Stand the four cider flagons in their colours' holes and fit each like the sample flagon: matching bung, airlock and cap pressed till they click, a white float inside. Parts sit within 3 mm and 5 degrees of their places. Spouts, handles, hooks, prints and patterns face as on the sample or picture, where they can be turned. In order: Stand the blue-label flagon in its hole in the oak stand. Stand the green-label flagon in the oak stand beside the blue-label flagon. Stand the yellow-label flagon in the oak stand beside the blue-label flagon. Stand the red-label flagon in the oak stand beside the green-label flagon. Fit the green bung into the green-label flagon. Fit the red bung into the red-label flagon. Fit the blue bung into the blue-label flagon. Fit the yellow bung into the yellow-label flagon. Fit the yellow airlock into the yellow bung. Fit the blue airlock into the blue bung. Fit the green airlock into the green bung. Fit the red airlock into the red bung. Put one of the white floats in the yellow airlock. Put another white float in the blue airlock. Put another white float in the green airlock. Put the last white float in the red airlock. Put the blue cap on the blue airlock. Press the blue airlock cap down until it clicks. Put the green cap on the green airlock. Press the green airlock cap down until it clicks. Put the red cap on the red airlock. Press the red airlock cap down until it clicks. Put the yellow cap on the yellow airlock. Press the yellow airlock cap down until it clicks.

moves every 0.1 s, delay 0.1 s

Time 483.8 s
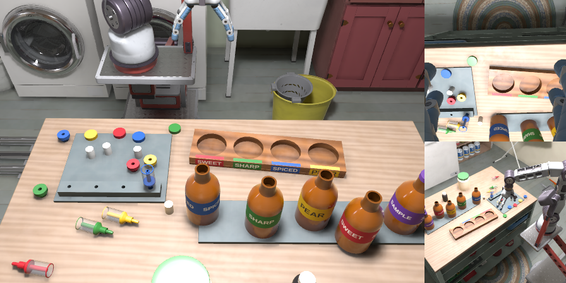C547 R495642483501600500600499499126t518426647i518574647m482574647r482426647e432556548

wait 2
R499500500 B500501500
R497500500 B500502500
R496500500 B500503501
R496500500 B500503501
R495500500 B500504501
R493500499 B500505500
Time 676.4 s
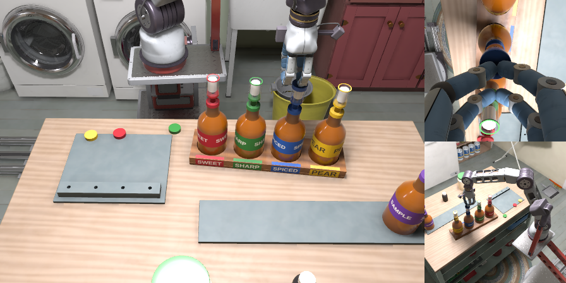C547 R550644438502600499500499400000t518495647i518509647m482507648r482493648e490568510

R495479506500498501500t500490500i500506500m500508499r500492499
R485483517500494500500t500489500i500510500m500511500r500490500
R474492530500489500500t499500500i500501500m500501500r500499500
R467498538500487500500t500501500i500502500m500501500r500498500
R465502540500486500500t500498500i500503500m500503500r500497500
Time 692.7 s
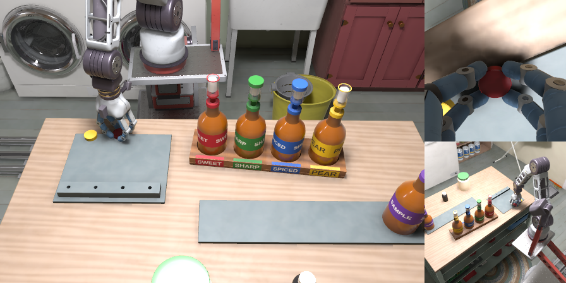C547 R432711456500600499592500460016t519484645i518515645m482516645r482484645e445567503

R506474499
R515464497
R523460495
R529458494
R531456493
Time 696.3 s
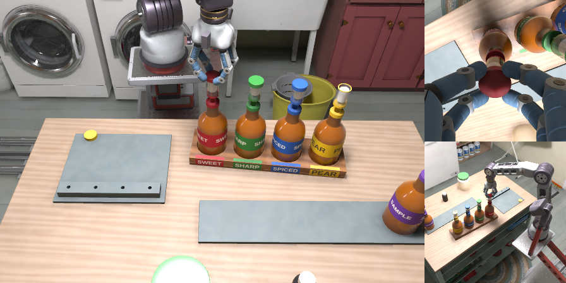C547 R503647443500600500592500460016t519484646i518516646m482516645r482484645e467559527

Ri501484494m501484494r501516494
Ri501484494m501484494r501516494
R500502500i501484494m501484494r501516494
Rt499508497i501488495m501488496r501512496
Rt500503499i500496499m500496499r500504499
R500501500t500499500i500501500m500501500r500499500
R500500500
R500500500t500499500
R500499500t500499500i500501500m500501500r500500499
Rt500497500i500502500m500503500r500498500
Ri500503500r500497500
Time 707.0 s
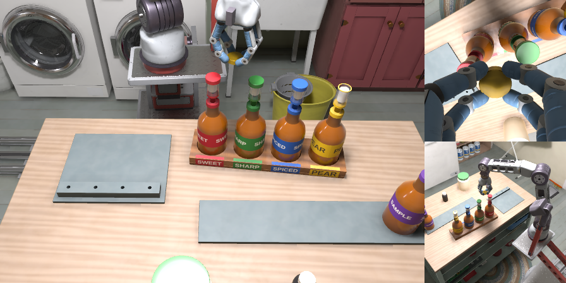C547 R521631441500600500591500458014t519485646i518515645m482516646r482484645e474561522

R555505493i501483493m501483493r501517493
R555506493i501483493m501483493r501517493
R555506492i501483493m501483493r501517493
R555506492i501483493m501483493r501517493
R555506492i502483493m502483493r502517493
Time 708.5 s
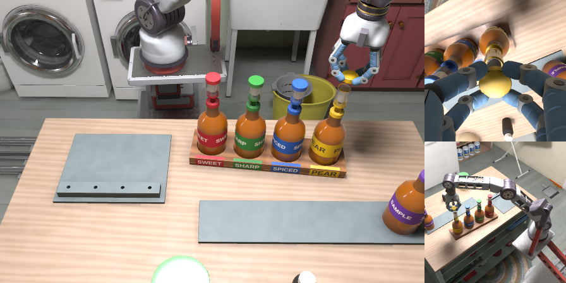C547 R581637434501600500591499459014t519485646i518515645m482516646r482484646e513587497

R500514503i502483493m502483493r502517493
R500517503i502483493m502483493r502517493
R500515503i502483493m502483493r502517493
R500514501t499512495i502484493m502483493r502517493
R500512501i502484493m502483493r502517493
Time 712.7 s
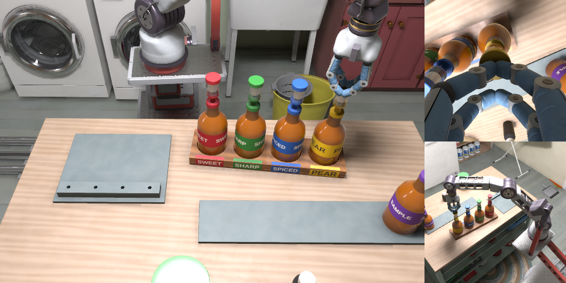C547 R579644431502600500591498458000t519496646i518506646m482505646r482494646e511586496

R500505499
R500496499i500479490r500519490
R500486500t500506496i500488494m500490494r500510494
R498478502t500491499i500506498m500507499r500494499
R492477508t500481501i500518500m500519501r500482501
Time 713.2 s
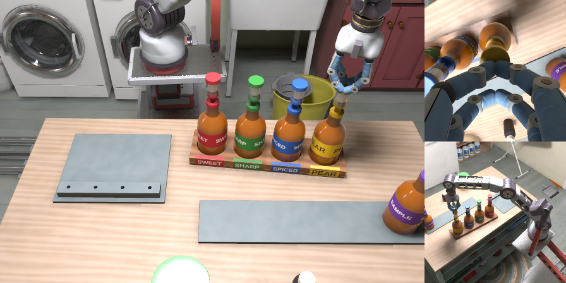C547 R579639431501600500591499458000t519493646i518506646m482506645r482494645e512587496

R486479514t500497501i500503501m500503501r500497501
R480480521t500500501i500503502m500502502r500498502
R477483523t500502500i500500501m500499500r500501500
R476483525t500494500i500506500m500506500r500494500
R478484522t500490500i500510500m500510500r500490500
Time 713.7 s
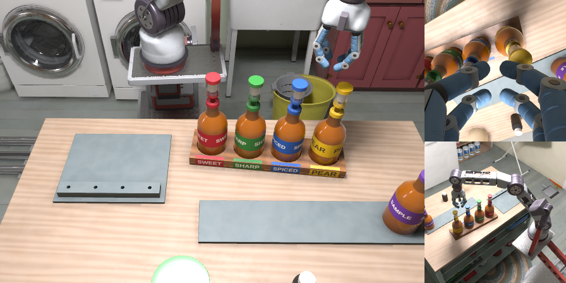C547 R569629441501600500591499458014t519485647i518515647m482514647r482486647e501575506

R485489515t500489500i500511500m500512500r500488500
Rt500489500i500512500m500512500r500488500
Rt500489500i500512500m500512500r500488500
Rt500489500i500512500m500512500r500488500
Rt500491500i500510500m500510500r500490500
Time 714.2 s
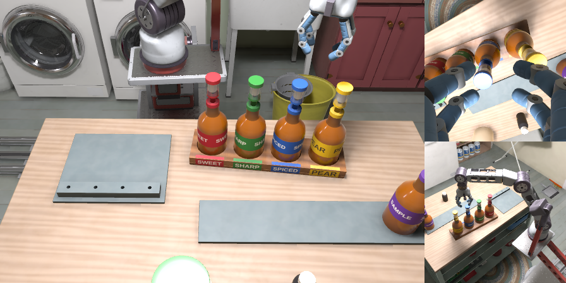C547 R565627444501600500591499458048t519468647i518531647m482531647r482469647e497571510

hold
hold
hold
hold
hold
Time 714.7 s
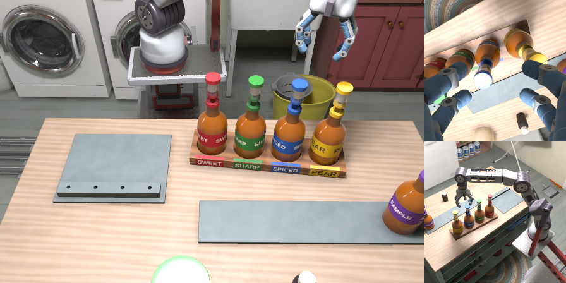C547 R565627444501600500591499458059t519463647i518538647m482538647r482462647e498571510

hold
hold
hold
hold
hold
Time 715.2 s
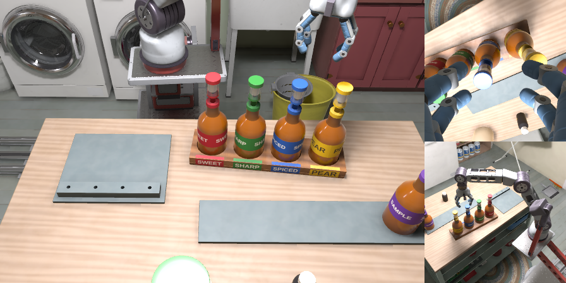C547 R565627444501600500591499458059t519463647i518538647m482538647r482462647e498571510

done
